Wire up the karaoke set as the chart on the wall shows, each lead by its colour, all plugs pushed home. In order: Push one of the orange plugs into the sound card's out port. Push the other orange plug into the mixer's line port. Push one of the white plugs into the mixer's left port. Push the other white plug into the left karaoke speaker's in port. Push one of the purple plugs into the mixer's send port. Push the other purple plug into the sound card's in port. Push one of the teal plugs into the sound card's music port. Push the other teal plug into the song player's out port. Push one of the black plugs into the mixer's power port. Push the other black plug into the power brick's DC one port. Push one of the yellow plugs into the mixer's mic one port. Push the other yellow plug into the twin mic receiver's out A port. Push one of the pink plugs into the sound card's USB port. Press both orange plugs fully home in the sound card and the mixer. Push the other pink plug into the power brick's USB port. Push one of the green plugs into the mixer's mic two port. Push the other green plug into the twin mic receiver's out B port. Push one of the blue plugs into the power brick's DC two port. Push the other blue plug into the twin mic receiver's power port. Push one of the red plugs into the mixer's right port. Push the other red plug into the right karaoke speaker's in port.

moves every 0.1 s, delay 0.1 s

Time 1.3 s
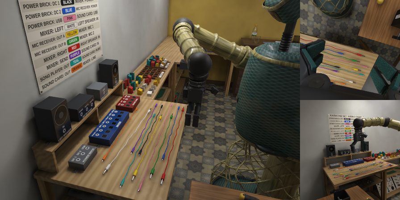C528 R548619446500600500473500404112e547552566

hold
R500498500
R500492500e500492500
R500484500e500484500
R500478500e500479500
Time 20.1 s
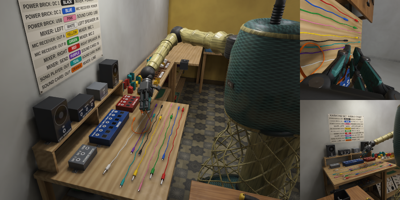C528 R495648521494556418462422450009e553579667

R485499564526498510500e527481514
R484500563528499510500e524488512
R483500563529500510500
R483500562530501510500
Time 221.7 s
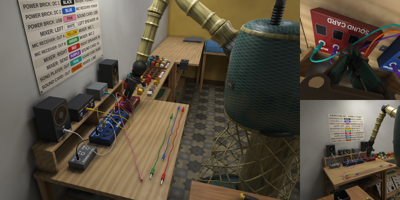C528 R465665586463592510474500403003e527503608

R501513501e494508498
R501514501e493508497
R501516501e491508495
R500514501
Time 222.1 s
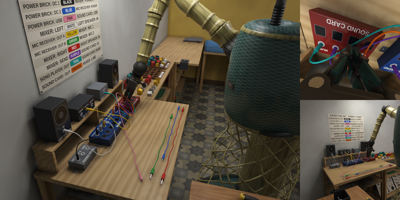C528 R465667586462592511474500403003e527505610

R500516501
R500518501
R498502501500500499500
hold
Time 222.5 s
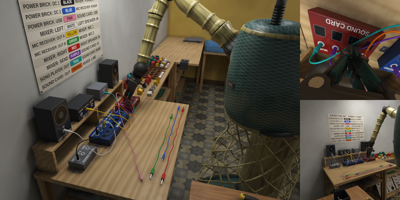C528 R465667586460591511474500403003e527506613

hold
hold
hold
R499502500
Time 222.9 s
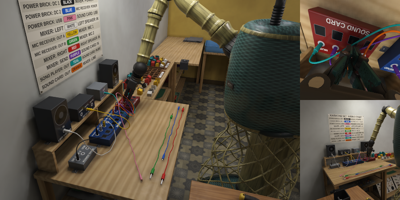C528 R464667586461591511474501404003e527505611

R500500500500500500500
hold
hold
hold
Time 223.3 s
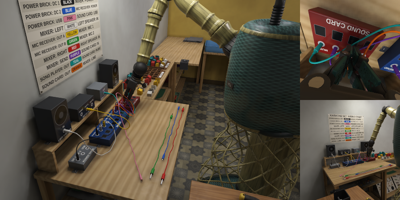C528 R465667586461591511474501404003e528505612

R500500500
hold
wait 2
R500500499500500500515
hold
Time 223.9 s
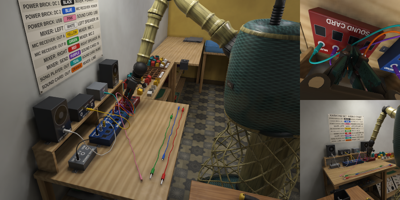C528 R465667586461591511474501403003e528505612

R500500500
hold
hold
hold
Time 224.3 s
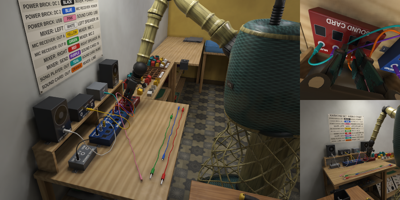C528 R465667586461592511474501404021e528505612

hold
R505489498500500500503
R510476496
R516460492e523462485
R519450487e529451474
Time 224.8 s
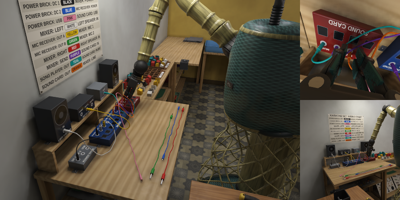C528 R466662586461592511474500404024e531501611

R518448476e528450463
R513453465500499500500e523454452
R504466452e510466441
R495480443e498479432
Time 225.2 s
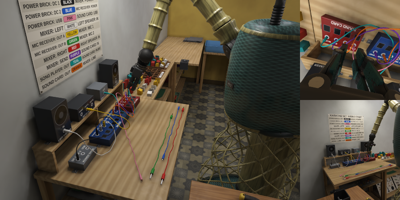C528 R474642576460591510475500403024e542481598

R486496439500500498500
R479507442500501498500
R475520448499501498500
R473529459
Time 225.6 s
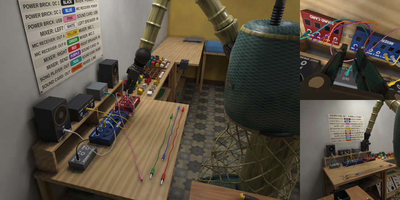C528 R470637555462592511475501403024e538477569

R475536476
R480537490
R486531499
R491523503
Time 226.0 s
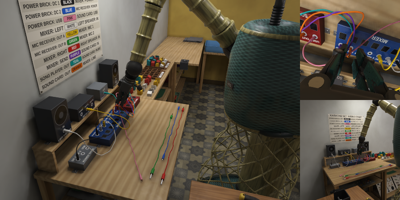C528 R460651539464593511473501404024e525490558

R495512503
hold
hold
R500500500
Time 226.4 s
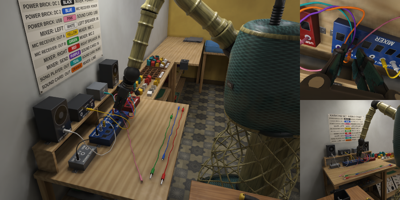C528 R457659540463592510474500404024e520496560

hold
R499501500
R497505500
R495509501
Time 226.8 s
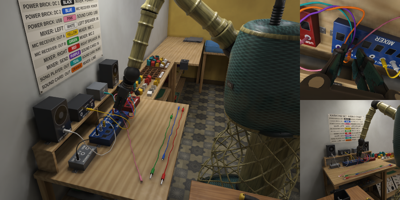C528 R457659540463592510474500404024e520496560

R493511501500500499500
R492511501
R493511500
R495510500
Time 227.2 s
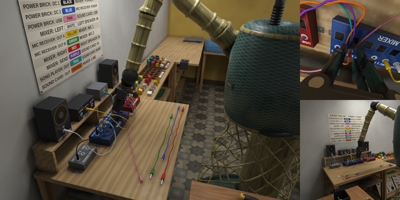C528 R454662540464593510473500404024e517499559

R497507500
hold
hold
hold
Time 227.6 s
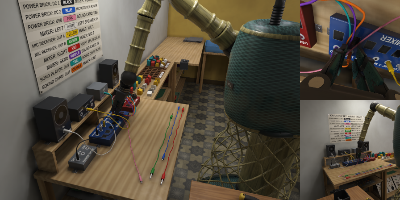C528 R452665540463592511473501404024e516502559

hold
R500501500499500500476
hold
hold
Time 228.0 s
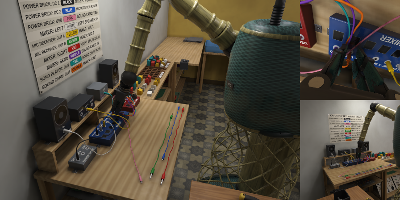C528 R452665540463592510473500404024e516502559

hold
hold
hold
hold
hold
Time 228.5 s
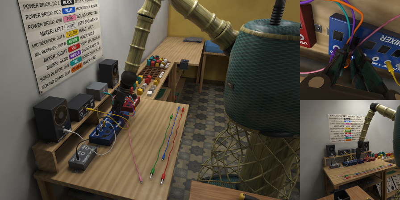C528 R452665540463592510473500404006e515502560

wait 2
R500501500
R500503500
R500505500
R500507500
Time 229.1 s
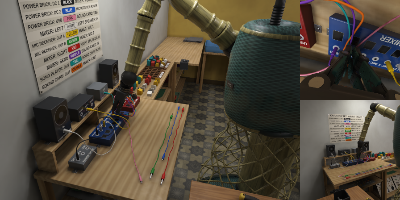C528 R452665540463592510474500404005e515502560

R500509500500499499500
R500509500
R500510500
R500512500
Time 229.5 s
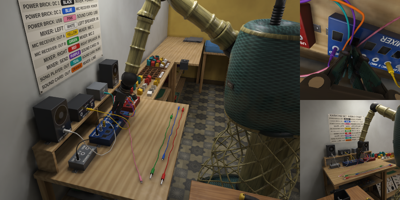C528 R452666540462592510474500403005e515503561

R500514501
R500516501
R499502500500500499500
R500501500500500497500
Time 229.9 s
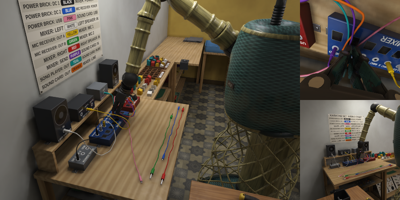C528 R452666540461591511474500403005e514504563

hold
R500502500
hold
hold
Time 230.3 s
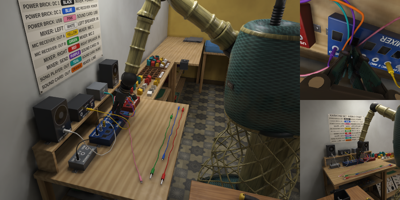C528 R452666540463592511474501403005e515503560

R500500500
hold
hold
hold
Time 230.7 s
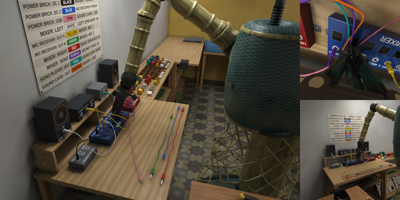C528 R452666540463592510474500403005e515503560

R500500500500500500515
hold
hold
hold
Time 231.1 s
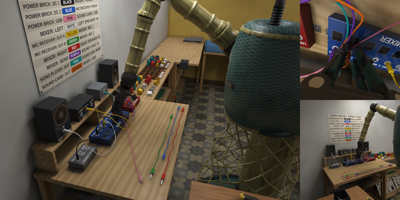C528 R452666540463592510474500403021e515503560

hold
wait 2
R505489499500500499513
R511475497
R519460493
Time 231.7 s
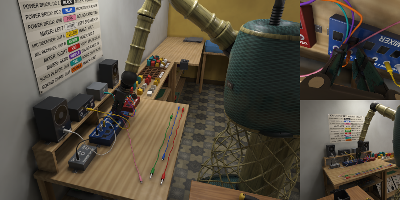C528 R453663540464593510474501403032e516501560

R525452488499501500500
R529452478495504498500e535461508
R529460467490509494500e527474530
R526475457485512490500e511495553
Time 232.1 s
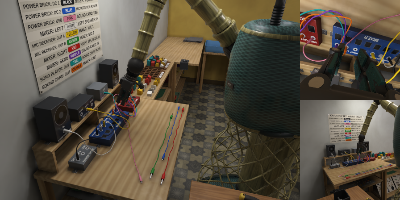C528 R465644533465594507470496405034e529485559

R521488451481513487500e494517566
R516498448478513485500e482535568
R514502445476514482500e476549566
R514506445474514481500e473561562
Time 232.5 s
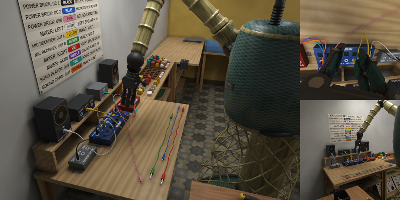C528 R474639512484598486450479416034e529489582

R513507446474514480500e472569557
R512508448474513479500
R512509449474512479500e476572536
R512509448475512479500e478566520
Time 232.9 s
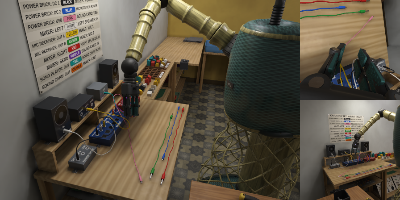C528 R480642490506588453428472437034e517515602

R512509446476512479500e478565509
R512511445477512479500e479564502
R511512445479511480500e480563496
R512514444482509482500e480564487
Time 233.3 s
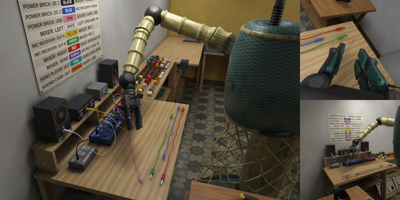C528 R485647467520565426411481459034e507540605

R512515443484508484500e482561482
R512520444487508486500e484560476
R512525445489507487500
R510531455492505491500
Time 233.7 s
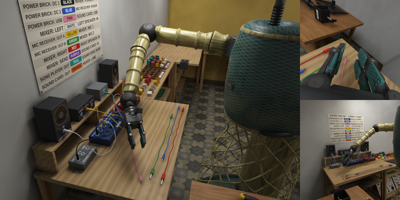C528 R491654443524544413404496471034e499564595

R507536467496503496500
R505534480
R503528490499501500500
R501519496
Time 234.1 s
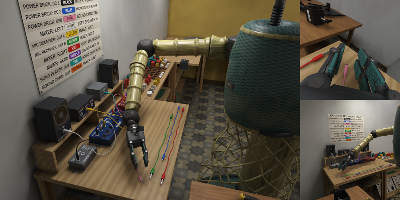C528 R494668431524538411403500474034e497585586

hold
R500501500
hold
hold
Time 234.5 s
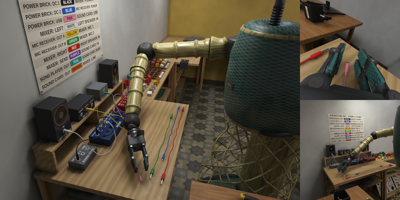C528 R494671430524537410403500475034e497590585

hold
R498505500500500500484
R497510499500499500500
R497514499
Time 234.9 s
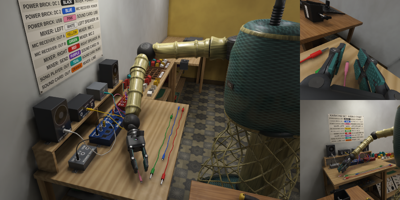C528 R493673430524537410403500475027e497590585

R498514500500499500500
R499513500
R500511500
R501509500
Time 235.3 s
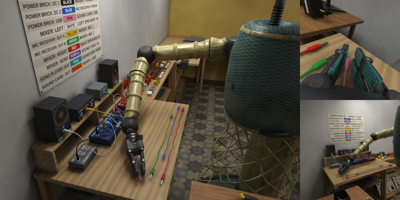C528 R492679430525537411404500473018e497594583

R500506500
R500503499
hold
hold
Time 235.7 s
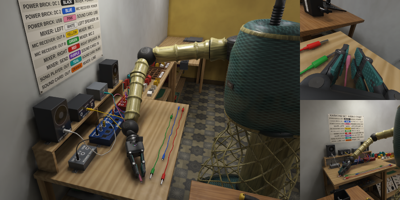C528 R492680430525537410404500473018e497596583

R500502499500500500491
R500502499500500500491
R500502499501500500491
R501502500501500500495
R501502500500500500495
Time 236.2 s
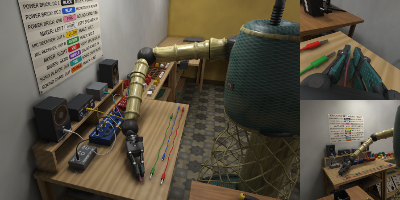C528 R492680430525537410404500473010e497596583

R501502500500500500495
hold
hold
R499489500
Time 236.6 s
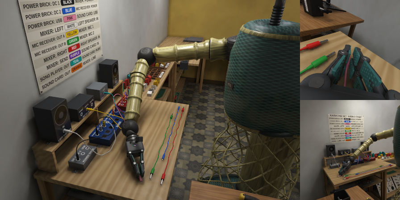C528 R492680430525537410404500473009e497597583

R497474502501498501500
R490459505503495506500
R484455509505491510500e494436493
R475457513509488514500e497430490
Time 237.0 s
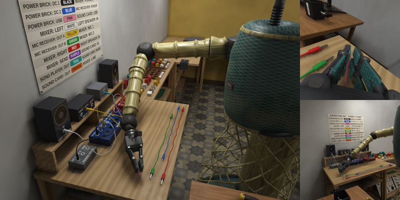C528 R490671431526539412404497471009e496586583

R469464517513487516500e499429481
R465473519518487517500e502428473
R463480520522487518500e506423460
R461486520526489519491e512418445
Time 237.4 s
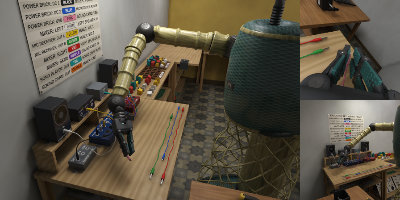C528 R478655438529559425414483453009e496557577

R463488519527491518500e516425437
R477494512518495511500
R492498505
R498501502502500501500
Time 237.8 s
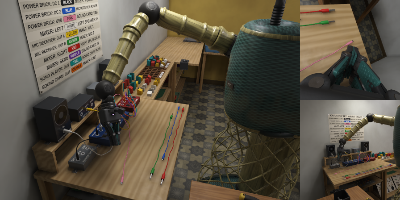C528 R465650445521585451425482436000e501531558

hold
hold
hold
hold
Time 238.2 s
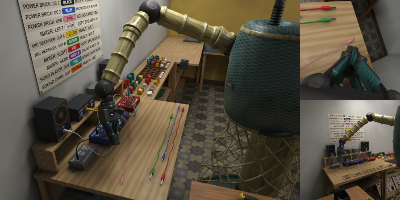C528 R464651445520586452425482436000e501529556

R504502494494502497534
R509503487487505494500
R511505483481509491500
R511505482477513490500
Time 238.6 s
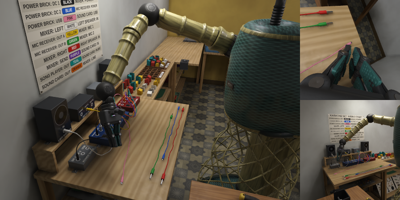C528 R466651442522580445422480440019e499535561

R511508481476517488500
R511509482476520487500e497579550
R510513483479523486500e501582541
R508517485483524485500e506579534
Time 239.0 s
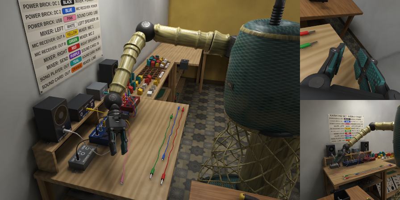C528 R471654434518554418408480467034e496562579

R507523488489521486500e507571520
R506529491494517488500e508560512
R504528494497511492500
R501523497498505496500
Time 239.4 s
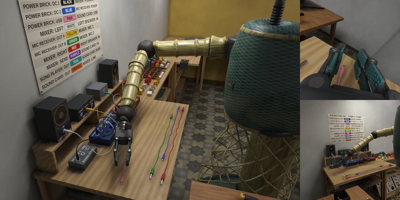C528 R474664429501539408400497498034e498590588

R500514499
hold
hold
hold
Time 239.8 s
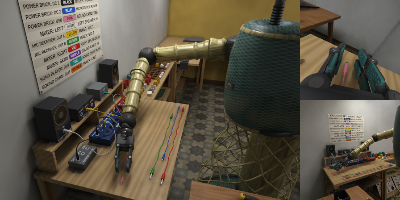C528 R474671429498537407400500502034e499598588

hold
R499505500500501500483
R499511500
R499514500500501500500
